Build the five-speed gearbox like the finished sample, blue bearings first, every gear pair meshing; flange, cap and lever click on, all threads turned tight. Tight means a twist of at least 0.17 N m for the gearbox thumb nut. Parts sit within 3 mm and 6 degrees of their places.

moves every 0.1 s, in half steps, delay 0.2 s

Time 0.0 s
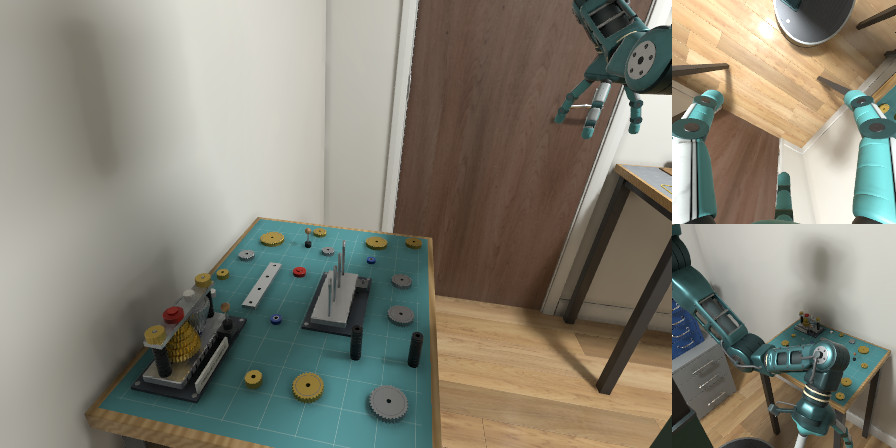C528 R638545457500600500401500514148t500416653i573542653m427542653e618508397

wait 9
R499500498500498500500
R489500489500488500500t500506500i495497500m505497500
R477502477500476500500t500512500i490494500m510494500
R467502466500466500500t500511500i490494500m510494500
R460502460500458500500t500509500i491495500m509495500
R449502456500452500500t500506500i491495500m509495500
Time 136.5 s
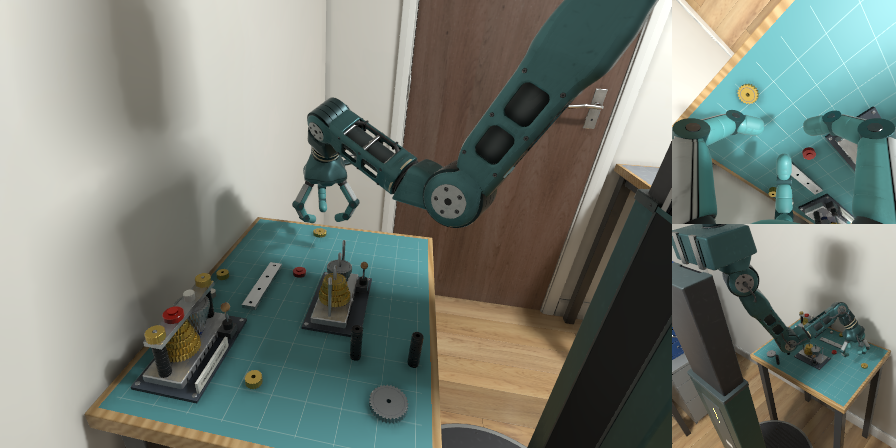C528 R491596436500600499514499401050t500467637i528516638m471517638e543555381

R488550550503498501500
R495544524
R498528505
hold
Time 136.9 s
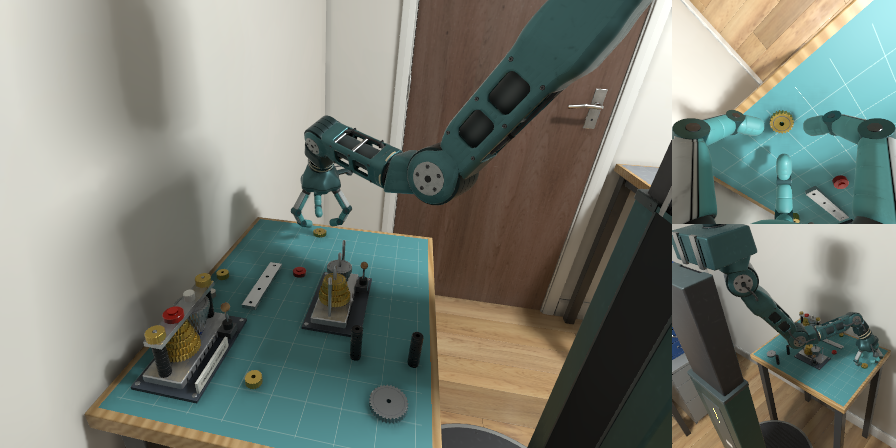C528 R488608452500600499515499401050t500467637i528516638m471517638e538550390

hold
hold
R500512500
R500522500
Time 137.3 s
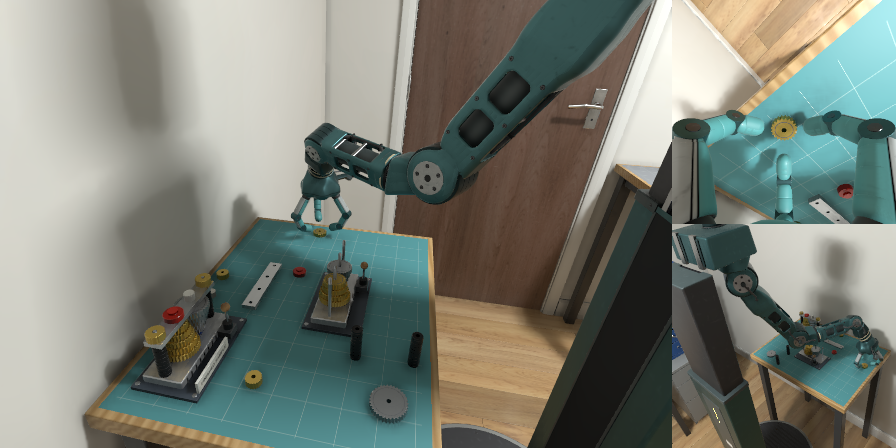C528 R487610452500600500515500401050t500467637i528516638m471517638e538550390

R500522500
R500516500
R500512500
R500508500
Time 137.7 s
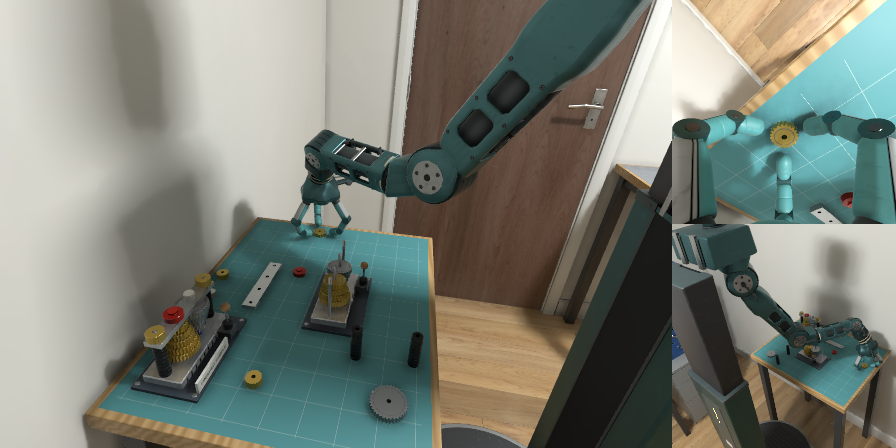C528 R487614453500600500515500401050t500467637i528516638m471517638e538550390

hold
R500502500
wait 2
R500504500t500505499i496498499m504498499
hold
R500506500
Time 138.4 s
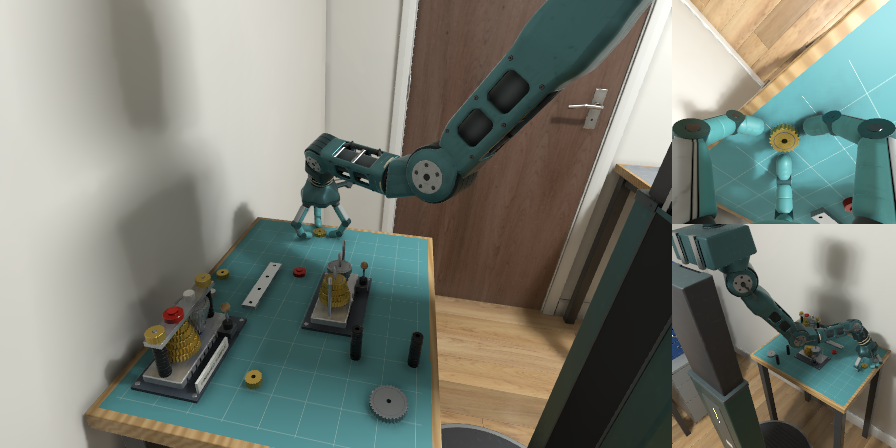C528 R487616453500600500515500401050t500467637i528516638m471517638e538550390

Ri495497499m504498499
Rt500503500m505497500
Rt500507500i496497500
Rt500505500i496498500m504498500
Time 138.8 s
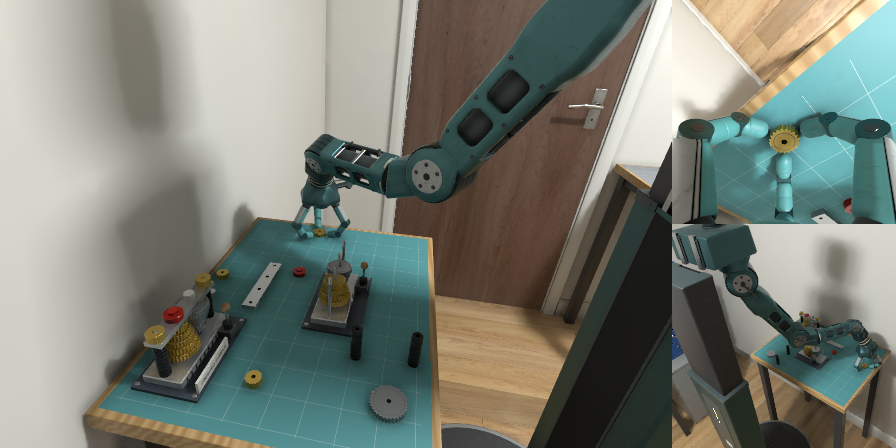C528 R487616453500600500515500401041t500472637i525514636m475515637e538550390

Ri496498500m504498500
Rt500502500i496498500m504498500
Rt500503500i501500500m500500501
Rt500500499i498499499m502499499
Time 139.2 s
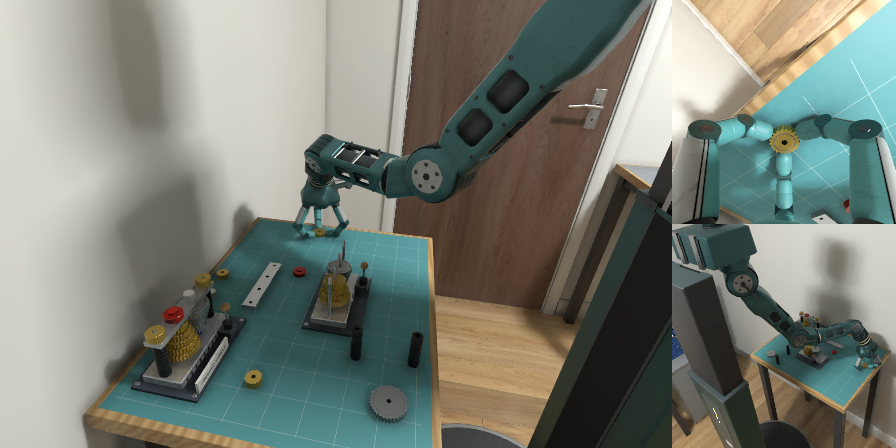C528 R487616453500600500515500401030t500477636i520511636m480512636e538550390

Rt500503497i493496496m507496496
Rt500506496i488493493m511494493
Rt500507495i488493492m512493492
R499496498t500507496i489494493m511494493
R501478493500498500500
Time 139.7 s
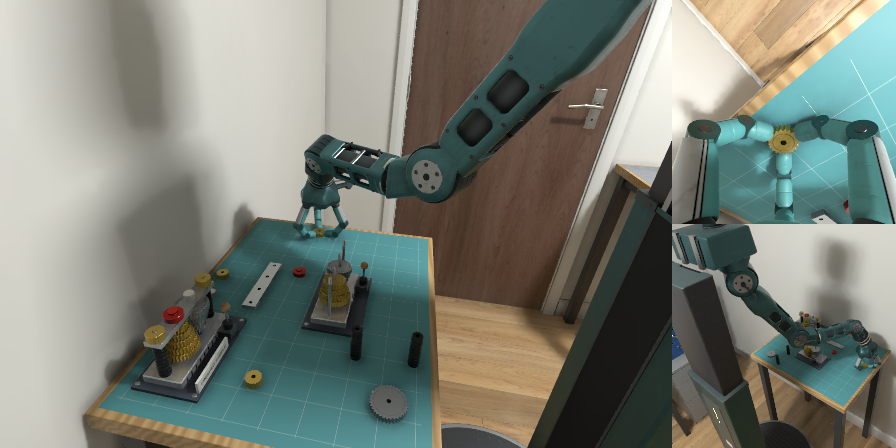C528 R487616453500600500515500401027t500478635i518510635m481511635e538550390

R503456481
R506444452500496500500
R508438425500494500500
R512436413500492500500
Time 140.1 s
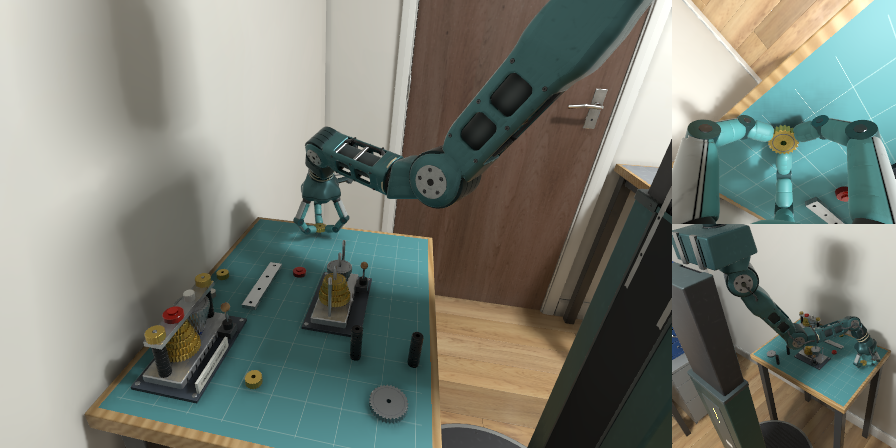C528 R488610450500600500516500401027t500478635i518510635m481511635e539551389

R513438410499492498500
R514442408499494498500
R513446406497494499500
R513456400497492499500
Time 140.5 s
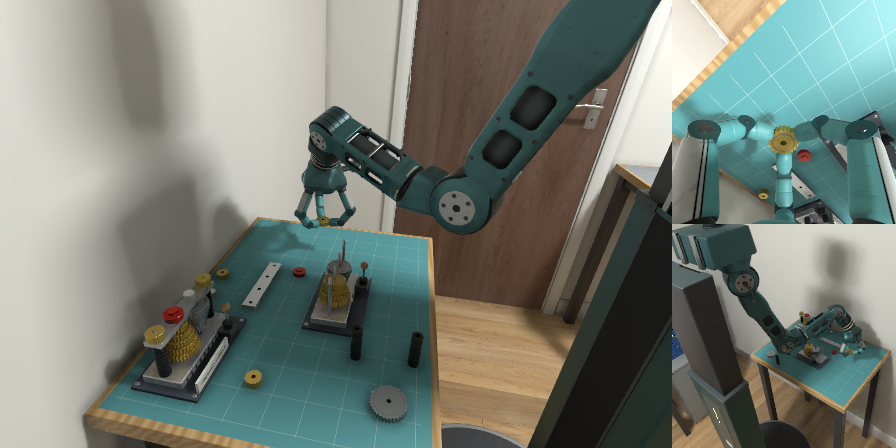C528 R490597431500600501521501402027t500478635i518510635m481511635e546556378

R514468397497492499500
R515484394499494498500
R514496393499494498500
R513504391498494501500
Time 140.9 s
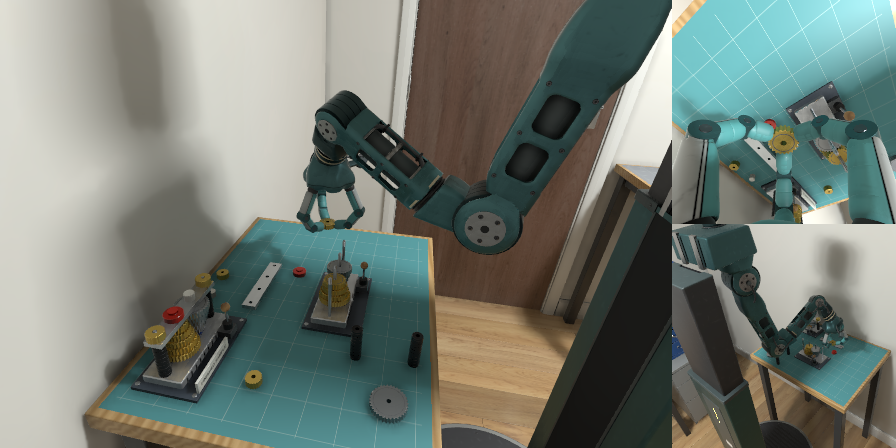C528 R493589410500600501526501404027t500478635i518510635m481511635e552559369

R514506397498494501500
R512510419497494499500
R508512445497496499500
R502508473
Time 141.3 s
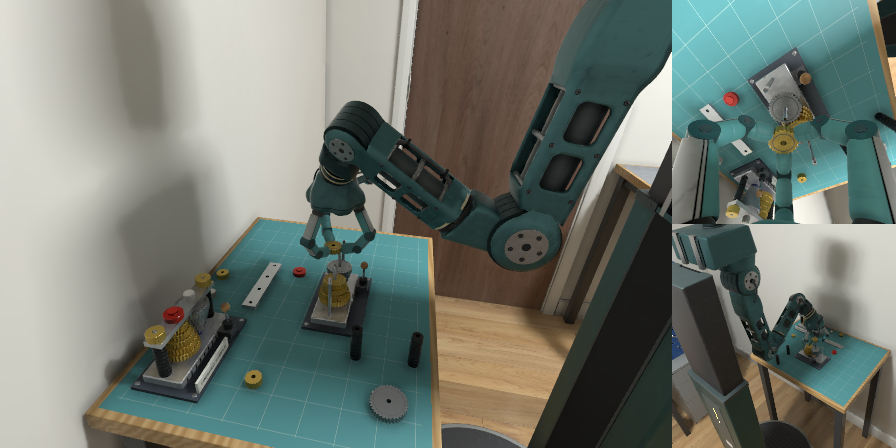C528 R496589388499600501531501405027t500478635i518510635m481511635e560561362

hold
hold
R500500500
hold
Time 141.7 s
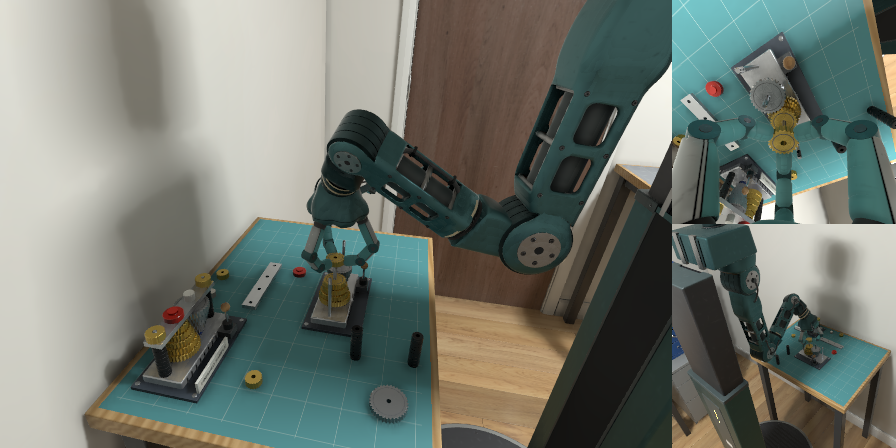C528 R497591383500600500532500405027t500478635i518510635m481511635e562562361

R499504498
R499508498
R502510499
R500510500
R500512500
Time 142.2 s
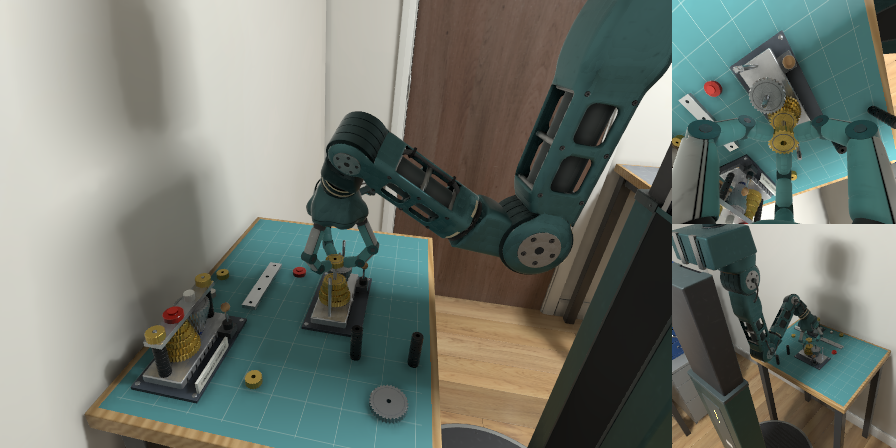C528 R497591383500600500532500405027t500478635i518510635m481511635e562562361

R500512500
R500516500
R500522500
R500522500
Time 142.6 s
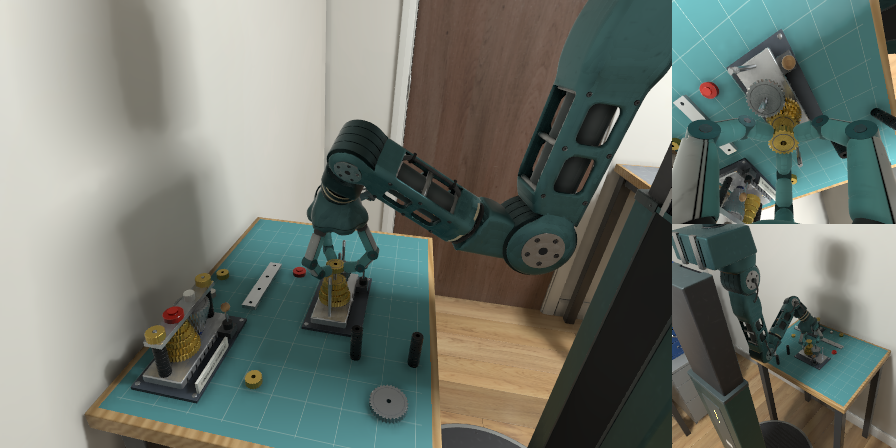C528 R497594383500600500532500405027t500478635i518510635m481511635e563562361

R500520500
R500512500
hold
hold
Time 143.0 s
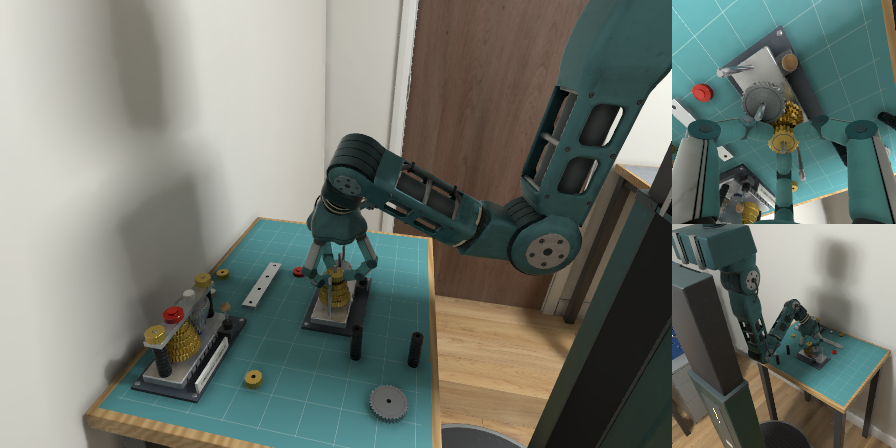C528 R497598383500600500532500405027t500478635i518510635m481511635e565562361

hold
R500498500t500503498i495497497m506496497
R500496500t500500501i499500500m501500500
R500496500t500499500i501500500m499500500
R500492500t500498500i501501500m499501500
R500476500t500498499i502501499m498501499
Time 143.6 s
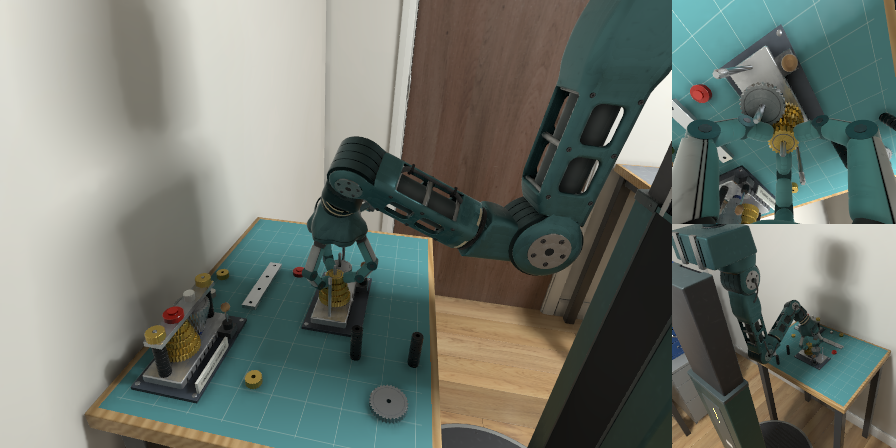C528 R497599383500600500532500405027t500478636i518511636m481511636e565562361

R500454500t500497499i502501499m498501499
R503432492500496500500t500492501i508505501m493504501
R509422479500492500500t500489507i512507509m488507509
R520448449500490500500t500489509i512507510m489506510
